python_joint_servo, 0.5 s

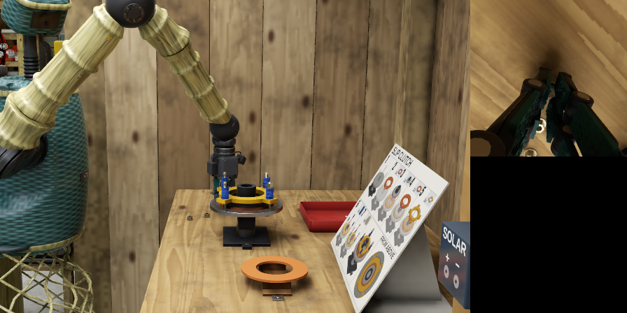R joints 139 7 38 114 -45 -44 27, 616 35 34, 0 0 -100, 59 -80 0, 8. Torso joints 499. Base. Camera 881 -1688 512, -13 97 -19, 99 14 1
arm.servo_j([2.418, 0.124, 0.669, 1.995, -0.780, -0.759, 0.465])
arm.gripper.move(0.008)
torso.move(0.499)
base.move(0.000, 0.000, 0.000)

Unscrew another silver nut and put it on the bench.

arm.servo_j([2.403, 0.114, 0.660, 1.996, -0.790, -0.741, 0.474])
arm.gripper.move(0.026)
